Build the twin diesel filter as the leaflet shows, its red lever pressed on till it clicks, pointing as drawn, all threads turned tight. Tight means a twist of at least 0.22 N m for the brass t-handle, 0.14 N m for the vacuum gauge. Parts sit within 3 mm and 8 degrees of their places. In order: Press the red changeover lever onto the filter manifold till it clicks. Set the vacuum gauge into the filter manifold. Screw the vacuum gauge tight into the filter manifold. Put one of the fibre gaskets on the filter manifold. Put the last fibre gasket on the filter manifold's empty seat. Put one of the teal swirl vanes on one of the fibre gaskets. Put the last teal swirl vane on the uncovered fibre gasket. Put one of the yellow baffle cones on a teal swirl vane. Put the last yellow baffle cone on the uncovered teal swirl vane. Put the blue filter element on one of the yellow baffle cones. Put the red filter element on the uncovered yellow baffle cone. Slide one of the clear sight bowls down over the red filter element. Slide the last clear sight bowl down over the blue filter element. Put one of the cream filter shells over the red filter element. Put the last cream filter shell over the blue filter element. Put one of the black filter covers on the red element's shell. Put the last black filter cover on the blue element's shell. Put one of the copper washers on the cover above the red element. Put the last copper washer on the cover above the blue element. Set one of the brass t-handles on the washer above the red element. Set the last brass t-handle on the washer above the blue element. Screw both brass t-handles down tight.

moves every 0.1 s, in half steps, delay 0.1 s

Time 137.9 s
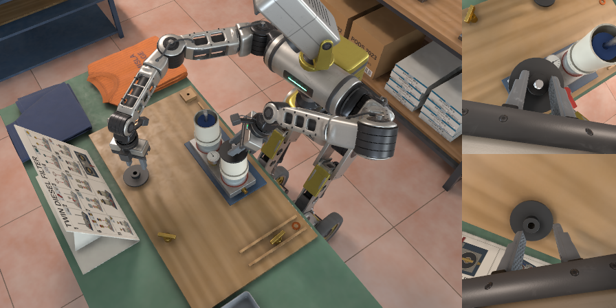C555 R414797436501600500596499472043e448731498 L494764432442581506510500599031e575689385

R488524500
hold
R498502500
hold
L500504500500500498512
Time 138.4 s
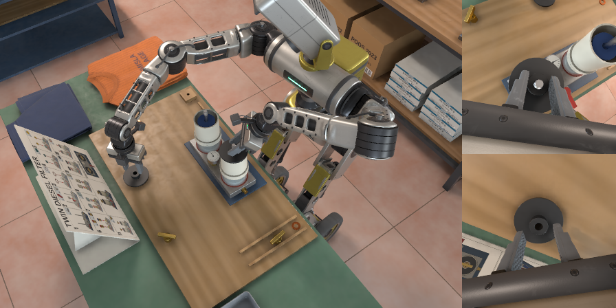C555 R412800436500600500596500473043e448733498 L494764432442581506510500599031e575689385

hold
hold
hold
R500502500 L500498500
R500510500 L500486500
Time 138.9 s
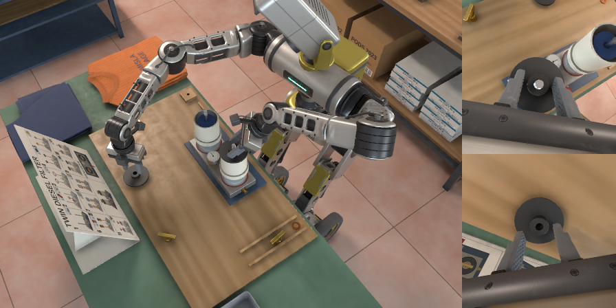C555 R412801436500600500596500473043e448733498 L494765432443582506510500599043e575689385

R500522500 L500468500500502500500
R500532498 L507450493499506496500
R500536498 L516442484499510494500
R502528500 L533456473499516490500
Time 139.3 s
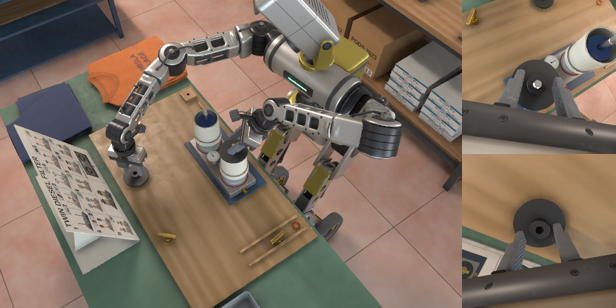C555 R412806436500600500596500473043e448737496 L495757431445583508513500599043e581689384

R500516500500500500481 L545480463496520486500
L553518456496524482500e546534469
L554550452495526480500
L560570449493530479500
